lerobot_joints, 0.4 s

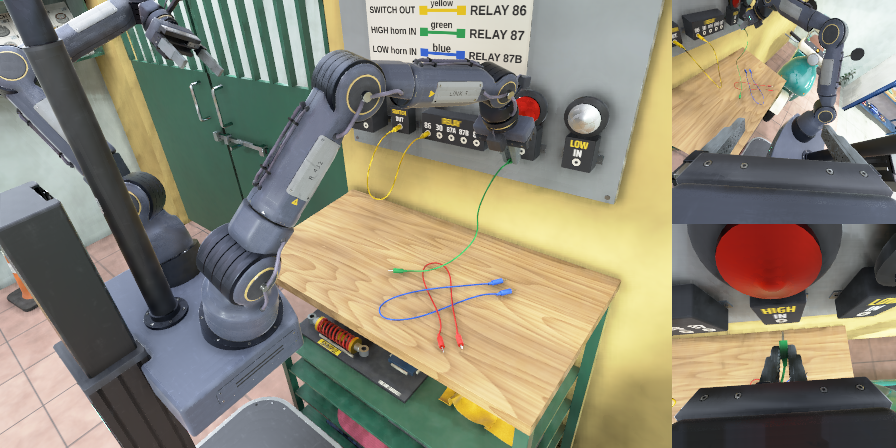R joints 0 40 -23 60 7 48 -23, 677 -380 308, 49 0 -87, 1 -100 0, 11. L joints -40 -16 -32 91 26 95 135, 296 175 566, 3 -82 -58, -85 -32 42, 110. Torso joints 562. Base. Camera -221 -779 783, 56 63 -54, 68 -72 -13
{"right_j1.pos": 0.4, "right_j2.pos": 39.8, "right_j3.pos": -23.2, "right_j4.pos": 60.2, "right_j5.pos": 6.7, "right_j6.pos": 48.2, "right_j7.pos": -22.8, "right_grip.pos": 10, "left_j1.pos": -39.7, "left_j2.pos": -16.4, "left_j3.pos": -31.5, "left_j4.pos": 91.4, "left_j5.pos": 25.6, "left_j6.pos": 94.6, "left_j7.pos": 134.7, "left_grip.pos": 100, "t1.pos": 562.4, "forward.pos": 0.0, "left.pos": 0.0, "turn_left.pos": 0.0}

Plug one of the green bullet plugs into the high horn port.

{"right_j1.pos": 0.5, "right_j2.pos": 41.5, "right_j3.pos": -23.3, "right_j4.pos": 57.1, "right_j5.pos": 6.7, "right_j6.pos": 49.7, "right_j7.pos": -21.7, "right_grip.pos": 0, "left_j1.pos": -39.7, "left_j2.pos": -16.4, "left_j3.pos": -31.5, "left_j4.pos": 91.4, "left_j5.pos": 25.6, "left_j6.pos": 94.6, "left_j7.pos": 134.7, "left_grip.pos": 100, "t1.pos": 562.4, "forward.pos": 0.0, "left.pos": 0.0, "turn_left.pos": 0.0}
